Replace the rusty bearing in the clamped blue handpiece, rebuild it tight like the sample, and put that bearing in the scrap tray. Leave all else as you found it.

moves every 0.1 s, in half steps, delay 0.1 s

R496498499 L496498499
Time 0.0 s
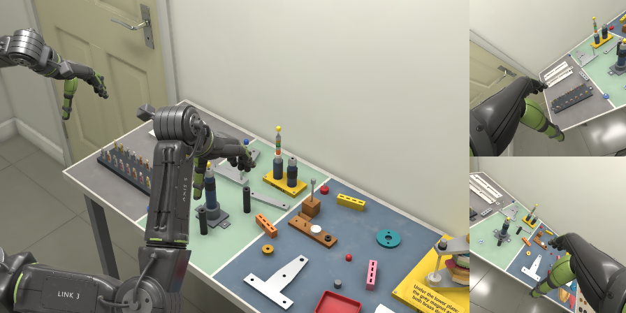C539 R486700480499600500564501577096t515488623i521606624m504606625r487607622l472604602e459700405 L404708562500600500436500423096t515512623i521394624m504394625r487393622l472396602e320686573

B501498500
B505491500
B510482500
B516472500
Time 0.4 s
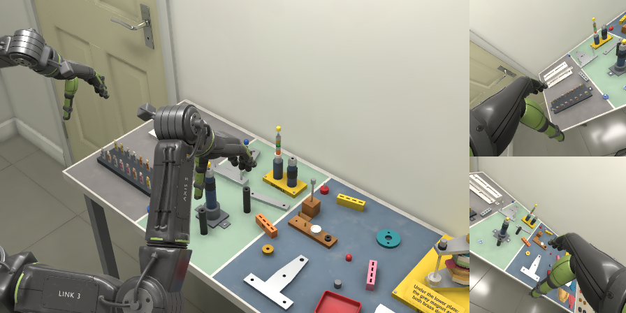C539 R487700480500600500564500577096t515488623i521606624m504606625r487607622l472604602e461700405 L405708562500600500436500423096t515512623i521394624m504394625r487393622l472396602e322686572

B520464500
R509502499 B524457500
B528451500
B530447500
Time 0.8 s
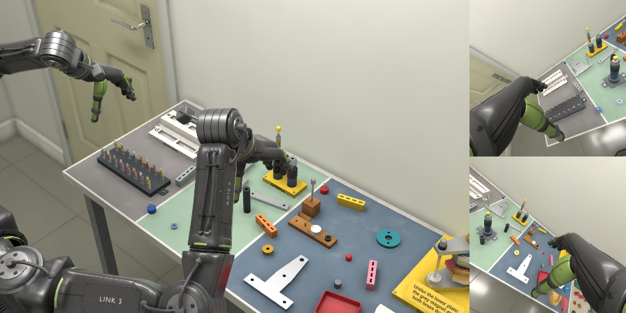C539 R507700476499600500564501577096t515488623i521606624m504606625r487607622l472604602e477700402 L425708558500600500436500423096t515512623i521394624m504394625r487393622l472396602e338686569

B532443501
L498498499 B533441501
B534441500
B533442500
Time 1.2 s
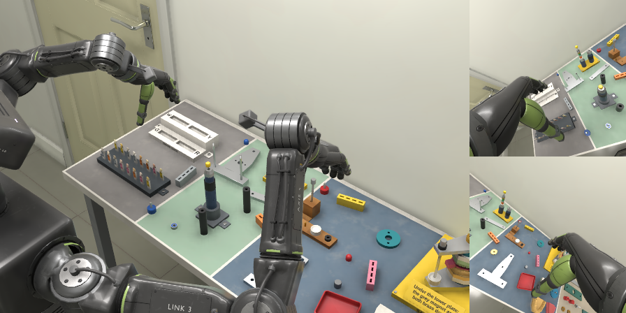C539 R535700471499600500564501577096t515488623i521606624m504606625r487607622l472604602e505700397 L453708553500600500436500423096t515512623i521394624m504394625r487393622l472396602e366686564

B531444500
B529447500
B526453500
B523459500
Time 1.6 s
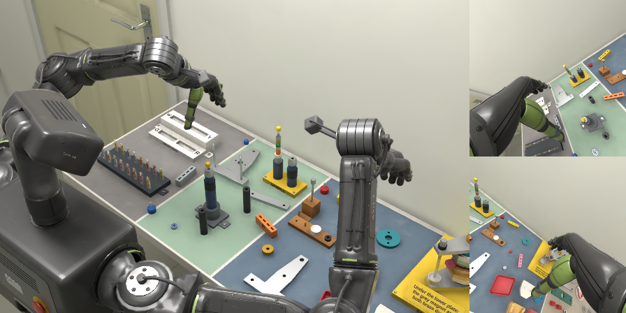C539 R562701466499600500564501577096t515488623i521606624m504606625r487607622l472604602e532700392 L480708548500600500436500423096t515512623i521394624m504394625r487393622l472396602e393686559

B519466500
B515475500
B510484500
B504492500
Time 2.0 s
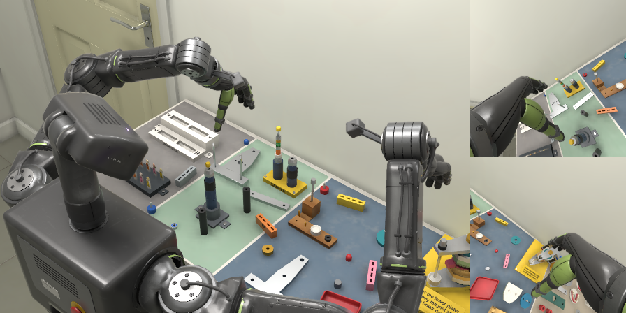C539 R578701464499600500564501577096t515488623i521606624m504606625r487607622l472604602e549700389 L495708546499600500436500423096t515512623i521394624m504394625r487393622l472396602e410686556

hold
hold
hold
hold
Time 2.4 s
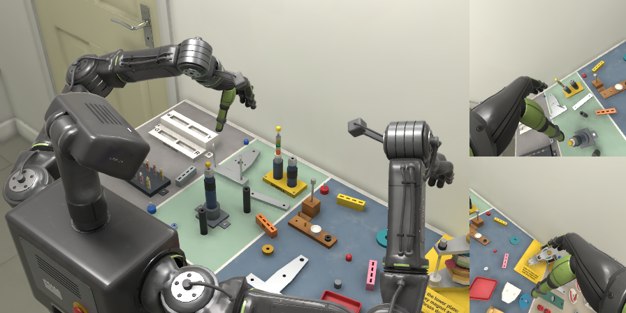C539 R578700463500600500564501577096t515488623i521606624m504606625r487607622l472604602e552700388 L495708545500600500436500423096t515512623i521394624m504394625r487393622l472396602e412686556

hold
hold
hold
hold
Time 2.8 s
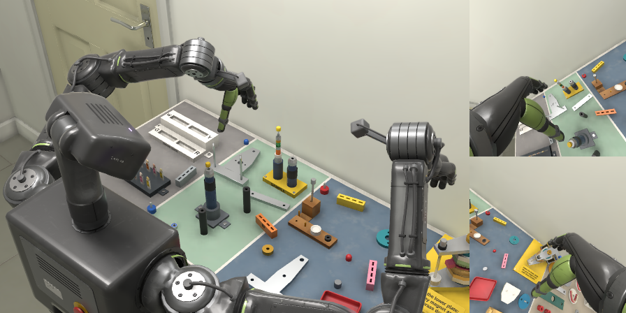C539 R579701463499600500564501577096t515488623i521606624m504606625r487607622l472604602e552700388 L496709545500600500436500423096t515512623i521394624m504394625r487393622l472396602e413686555

L496498499
R498498499 L498498499i501500500r500505501
Lm501500500r500528499l501515506
Li502500500m502500500r501560477l505546502
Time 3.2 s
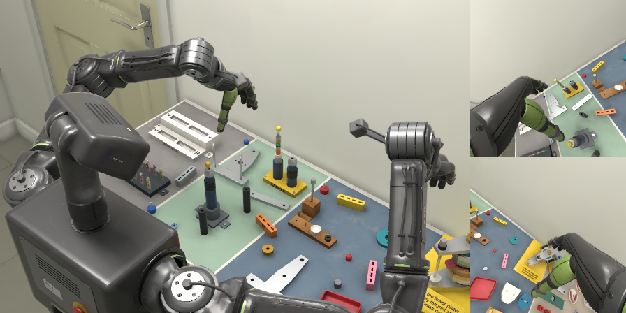C539 R579700463499600500564501577096t515488623i521606624m504606625r487607622l472604602e552700388 L496708545500600500436500423096t515512623i522395624m504394625r488397622l472396602e413686555

Lr502558452l507563477
Lr505533448l506547454
Ll504518458
Ll500500480
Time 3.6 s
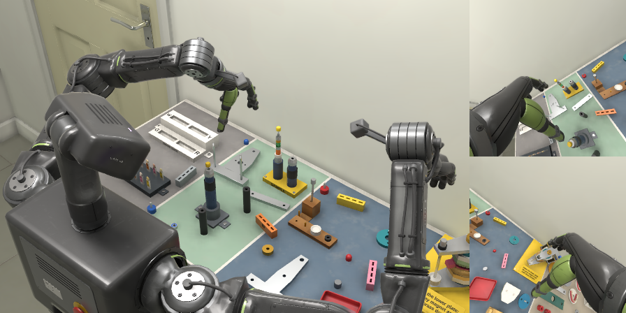C539 R579701463499600500564501577096t515488623i521606624m504606625r487607622l472604602e552700388 L496708545500600500436500423096t515512623i523394624m506394625r490460572l479463573e413686555

Ll501500496
Lr500500499l501500497
Ri498500500m500487500r500495501 Ll501500498
Ri496500500m500461491r500472499l501485506 Ll500499498
Ri495500500m501444468r501440477l505454502
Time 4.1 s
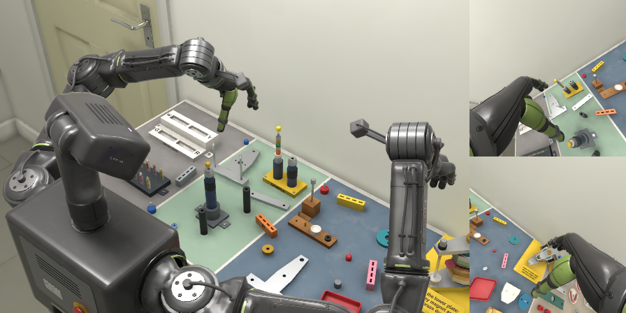C539 R579701463499600500564501577096t515488623i520606624m504598625r487603622l472604602e552700388 L496708545500600500436500423096t515512623i523394624m506394625r490460566l479461560e413686555

Rm502454454r502442452l507437477
Ri498500500m502477460r505467448l506453454
Rm501494479r502492471l504482458
hold
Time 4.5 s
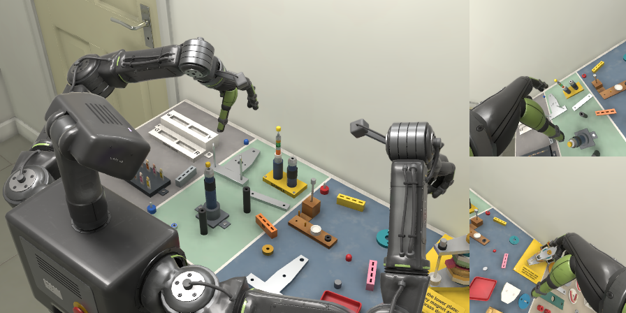C539 R579701463499600500564501577072t515488623i516604624m506544581r490540578l478539582e552700388 L496708545500600500436500423096t515512623i523394624m506394625r490460566l479461560e413686555

Rr500500498l501500496
R494498500500498500500t500509501i500491501r500501496l501500497 L496498499500504500500t500491501i501512501m500509500
R487502502500494500500t500512501i500489501 L494500498500510500500t500488501i501515501m500512500
R478510504500488500500t500514501i500486501r500500498l500501498 L490502497500520500500t500487501i500513500m500512500
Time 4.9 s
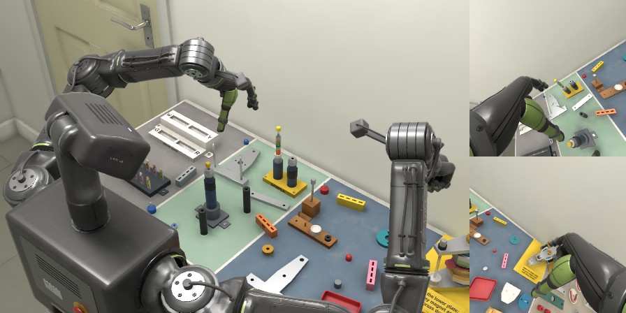C539 R579701463499600500564501577068t515490624i515603625m506543575r490540568l479538562e552700388 L496708545500600500435500424096t515510624i523398625m506396625r490460566l479461560e412686556

R465518506500478500500t500512500i500487500 L489504496500530500500t500488500i500511500m500512500
R455524509500472500500t500513500i500487500 L487506496500534500500t500487500i500512500m500512500
R449530509500468500500t500513500i500488500 L487506496501536498500t500488500i500512500m500512500
R446532510501466498500t500512500i500488500 L487506496501538498500t500488500i500512500m500512500
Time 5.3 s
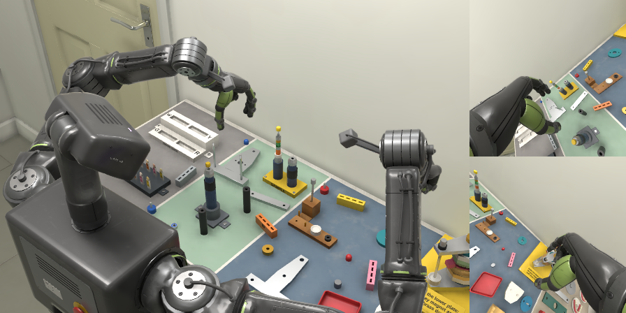C539 R572705465499600499552501586042t515507624i516585625m506543575r490540566l479539560e551702386 L494710545499600500421500438064t515493624i524416625m506413625r490460566l479461560e408689557

R446532510500466500500t500510500i500488500 L487504494498538499500t500489500i500505500m500512500
R446530510500464500500t500509500i500494500 L487504494498536499500t500491500i500505500m500505500
R446530510500464500500t500508500i500496500 L487504496500536500500t500498500i500504500m500505500
R446532510500466500500t500503500i499497500 L487506496500536500500t500497500
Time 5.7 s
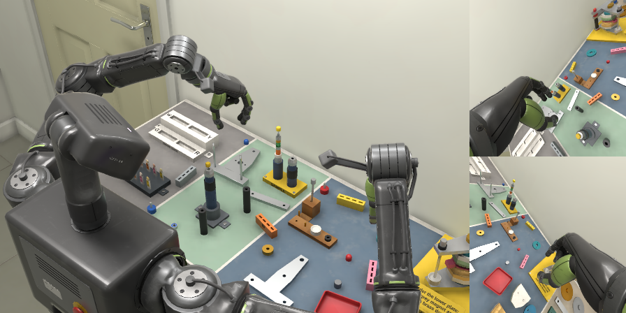C539 R561712467500600499528501596022t515520624i516571625m506543574r490540566l479539560e550704382 L492711544500600500407500462038t515480624i524426625m506426625r490460566l479461560e403694559

R446532510500466500500i500498500 L487506496500536500500t500494499i500503499m500505499r500500499l500500499
R446530510500466500500t501512497i501487497m500500498r500500498l500500499 L487506496500536500500t500498500i500501500m500501500
R446530510500466500500t500504499i500496499m500501500r500500499l501500500 L487504496500536500500e489514503
R446532510502466501500t501512497i501488497m500500498r500500498l500500498 L487506496498538499500i500499500e487510502
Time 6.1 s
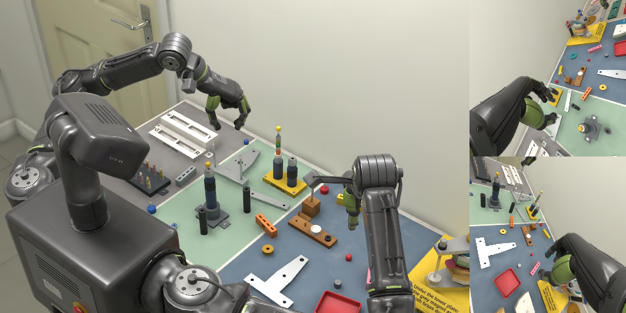C539 R550719470500600499502501600014t515526624i516567625m506543574r490540566l479539559e549706381 L490713543500600500401500489030t515475624i524431625m506430625r490460566l479461559e400698560

R446532510502466501500t499495502i499506502m500500501r500500501l500500501 L487506494498538499500r500500501e493514502
R449530509499466502500l500500501 L487506494500536500500l500500501
R451530510499468502500t499492502 L487506494501536498500
R455524509500472500500e507502513 L487504496501536498500
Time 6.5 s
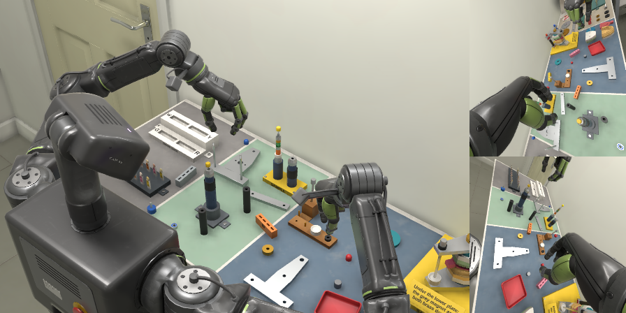C539 R539727472500600500477500597011t515529624i515565625m506543574r490540566l479539559e550709382 L488714542499600500401500517032t515477624i524430625m506429625r490460566l479461559e398701561

R467516506500480500500e504500508 L485506495500536500500
R480508502500488500500 L485506493500536500500
L485508493500536500500
L485508493500538500500
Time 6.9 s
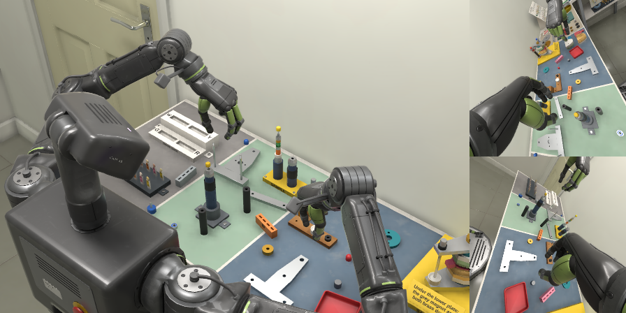C539 R532731474500600500462500592015t515525625i515568626m506543574r490540566l479539560e551709384 L485716541500600500410500543032t515477624i524430625m506429625r490460566l479461560e399704561

L485506493500538500500
L485508493500536500500
L485508493500536500500
L485508493500536500500
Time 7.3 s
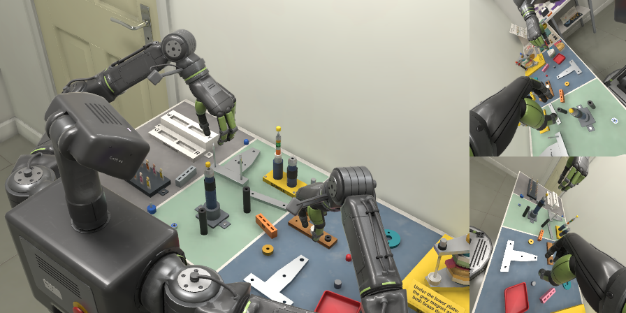C539 R532731474500600500461500592016t515525625i515568626m506543574r490540566l479539560e551709384 L482718539500600500425500566032t515477624i524430625m506429625r490460566l479461560e401707561

L487506494500536500500
L487506496500536500500
L489508496500536500500
L489510494500536500500
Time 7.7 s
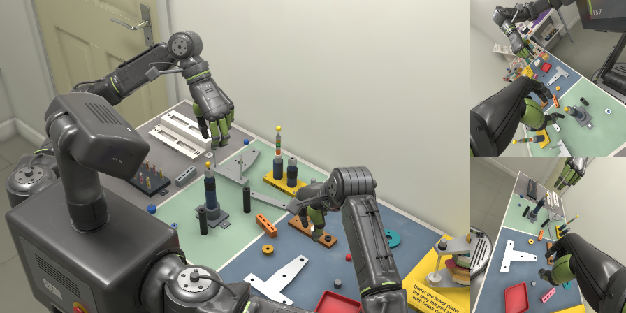C539 R532731474500600500461500592016t515525625i515568626m506543574r490540566l479539560e551709384 L480720538500600500446500584032t515477624i524430625m506429625r490460566l479461560e405709561

L489512494502536501500e522502496
L489518494500536500500e518502497
L489526496500536500500e511506497
L489532496499532502500e513504498
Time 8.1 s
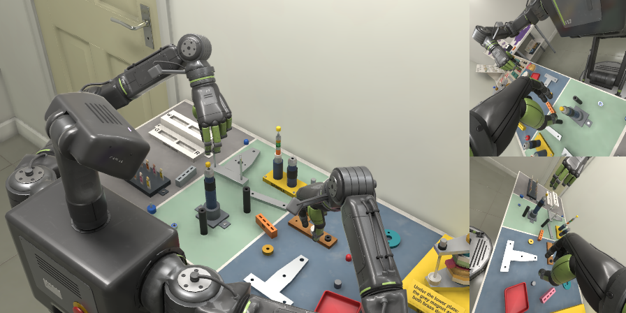C539 R532731474500600500461500592016t515525625i515568626m506543574r490540566l479539560e551709384 L478723538500600500471500596032t515477624i524430625m506429625r490460566l479461560e409710560

L492526498500524500500e509502499
L496516499500516500500e504496499
hold
hold
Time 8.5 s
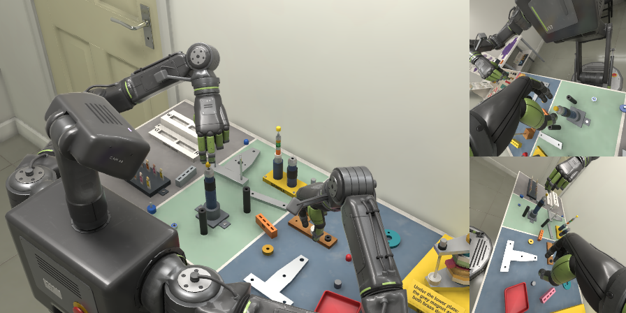C539 R532731474500600500461500592016t515525625i515568626m506543574r490540566l479539560e551709384 L477729537500600500490500599032t515477624i524430625m506429625r490460566l479461560e410711559

hold
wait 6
R496496501 L496498501
R494496500 L494498500
hold
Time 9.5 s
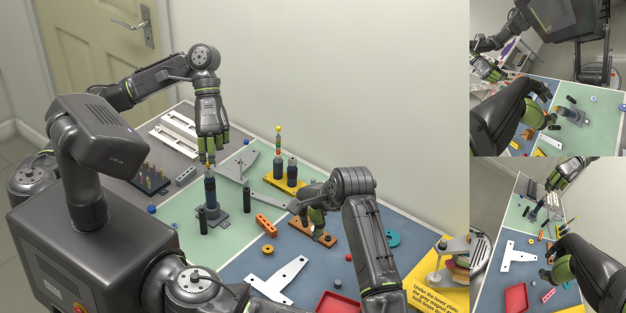C539 R532731474500600500461500592016t515525625i515568626m506543574r490540566l479539560e551709384 L477729537500600500490500599032t515477624i524430625m506429625r490460566l479461560e410710559

hold
L498498499
hold
L498502499500506500500
L498508499500512500500e509496499
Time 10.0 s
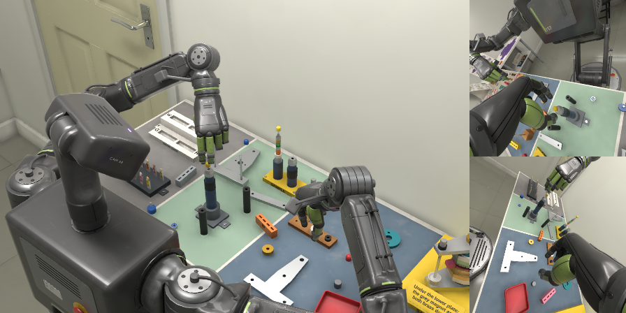C539 R532731474500600500461500592016t515525625i515568626m506543574r490540566l479539560e551709384 L477729537500600500490500600032t515477624i524430625m506429625r490460566l479461560e410710559

R498498499 L499518497500520500500e509490499
L499526497501528498500e509488499
L499528497501532498500e515490498
Re502498501 L499526497500532500500e518488495
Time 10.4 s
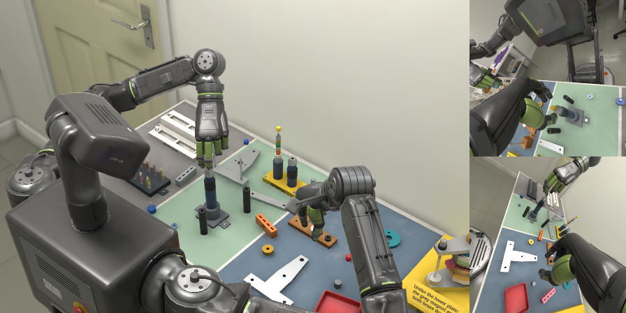C539 R532731474500600500461500592016t515525625i515568626m506543574r490540566l479539560e551709384 L477733537500600500505500600032t515477624i524430625m506429625r490460566l479461560e412709559

L498528499500532500500e523488495
L498528499500534500500e521488494
L498528499500534500500e519484493
L497528501500532500500e519486493
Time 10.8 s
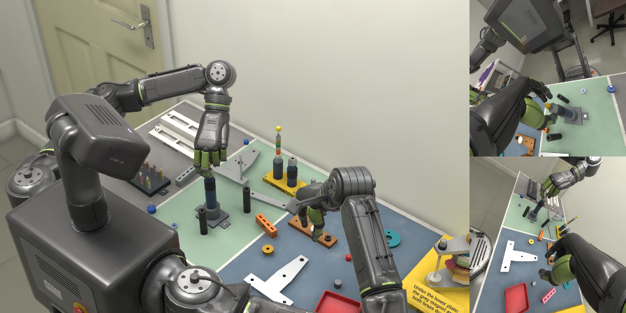C539 R532731474500600499461500592016t515525625i515568626m506543574r490540566l479539560e551709384 L477739537500600500529500596032t515477624i524430625m506429625r490460566l479461560e416706558

L496526499500526500500e516496495
L496516499501518498500e509494497
L496506499501510498500e507492498
hold
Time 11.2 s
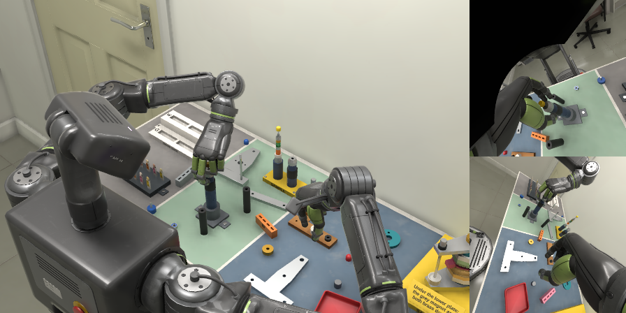C539 R532731474500600500461500592016t515525625i515568626m506543574r490540566l479539560e551709384 L477745537500600500548500588032t515477624i524430625m506429625r490460566l479461560e419704557

hold
Lt500496500i500502501m500504500
Lt500495500i500503501m500505500
Lt500495500i500504500m500505500
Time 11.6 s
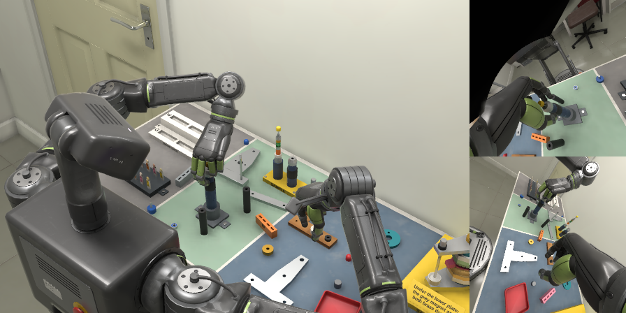C539 R532731474500600500461500592016t515525625i515568626m506543574r490540566l479539560e551709384 L477745537500600500549500587031t515476624i524430625m506430625r490460566l479461560e419704557

Lt500495500i500506500m500505500
Lt500496500i500506500m501505500
Lt500501500i500506500m501505500
Lt500501500i500506500m500505500
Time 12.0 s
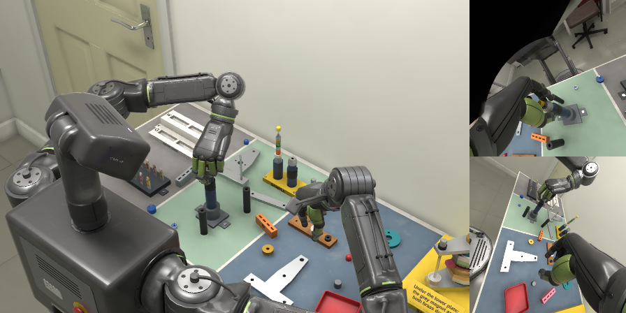C539 R532731474500600500461500592016t515525625i515568626m506543574r490540566l479539560e551709384 L477745537500600500548500587019t515471625i524436626m506437625r490460566l479461560e419704557

Li500506500m500501500
Li500506500
L497500501
Lt501490498i499504498m500506498r500500499l500500499
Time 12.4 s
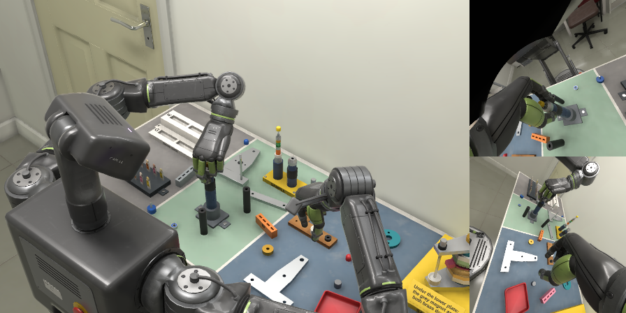C539 R532731474500600500461500592016t515525625i515568626m506543574r490540566l479539560e551709384 L477745537500600500548500587017t515473625i524442626m507439626r490460566l479461560e419704557

Lt501482495i498508496m499510496r500500497l501500497
Lt502475491i497512494m499513494
Lt502481494i498510496m499510496r500500497l501499497
Lt502483495i498509497r500500497l501500497
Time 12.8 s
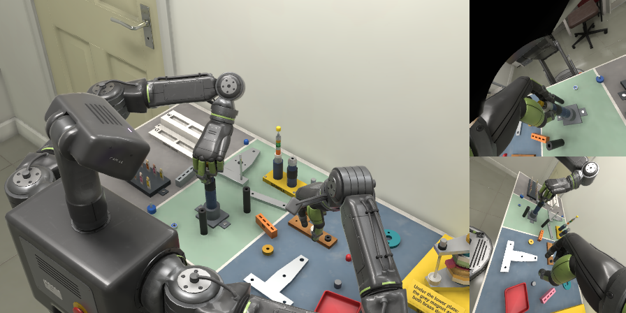C539 R532731474500600500461500592016t515525625i515568626m506543574r490540566l479539560e551709384 L477745537500600500548500588012t515469624i524444625m506440625r491460564l479461558e419704557

hold
Lr499500497l500500498
hold
L498496499500496500500r500500497l500500498
